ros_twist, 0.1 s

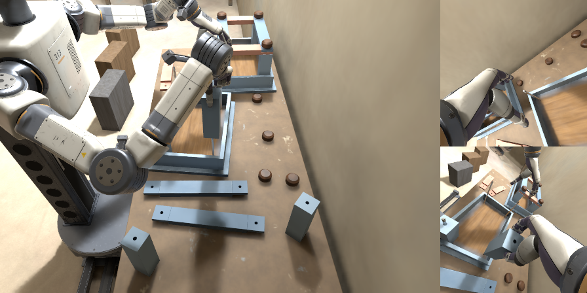R 552 -112 303, -3 2 -100, 13 99 1, 44, tips 15 16 124, 24 75 126, 6 75 126, -10 42 56, -22 41 51. L 557 179 281, 0 0 -100, -100 0 0, 96, tips 15 12 123, 21 -106 124, 4 -106 125, -13 -107 122, -28 -104 102. Camera 560 -798 821, 2 68 -73, 100 -3 -1

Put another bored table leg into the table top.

right_twist: {linear: {x: 0.002, y: 0.001, z: -0.151}, angular: {x: 0.00, y: 0.00, z: 0.00}}
right_gripper: {position: 0.030}
right_thumb: {thumb_x: 0.000, thumb_y: 0.000, thumb_z: 0.000}
right_index: {index_x: 0.000, index_y: 0.000, index_z: 0.000}
right_middle: {middle_x: 0.000, middle_y: 0.000, middle_z: 0.000}
right_ring: {ring_x: 0.000, ring_y: 0.000, ring_z: 0.000}
right_little: {little_x: 0.000, little_y: 0.000, little_z: 0.000}
left_twist: {linear: {x: 0.000, y: 0.000, z: 0.000}, angular: {x: 0.00, y: 0.00, z: 0.00}}
left_gripper: {position: 0.096}
left_thumb: {thumb_x: 0.000, thumb_y: 0.000, thumb_z: 0.000}
left_index: {index_x: 0.000, index_y: 0.000, index_z: 0.000}
left_middle: {middle_x: 0.000, middle_y: 0.000, middle_z: 0.000}
left_ring: {ring_x: 0.000, ring_y: 0.000, ring_z: 0.000}
left_little: {little_x: 0.000, little_y: 0.000, little_z: 0.000}
